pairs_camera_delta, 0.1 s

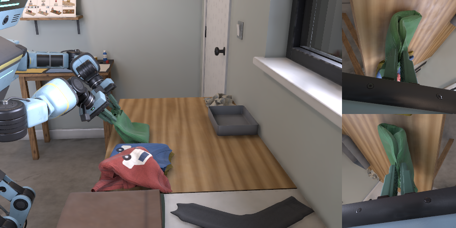R -231 23 1297, 58 53 62, -77 61 20, 7. L -235 -25 1424, 61 79 -4, 77 -61 -18, 7. Base. Camera 602, 0 -93 -36

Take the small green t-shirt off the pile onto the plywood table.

R: position x=-12 y=+20 z=+6 rotation rx=+0.3 ry=+0.7 rz=-1.9 grip=-3 | L: position x=-11 y=+19 z=+8 rotation rx=+0.2 ry=+0.8 rz=-1.9 grip=+1 | base forward=+0 left=+0 turn_left=+0.0
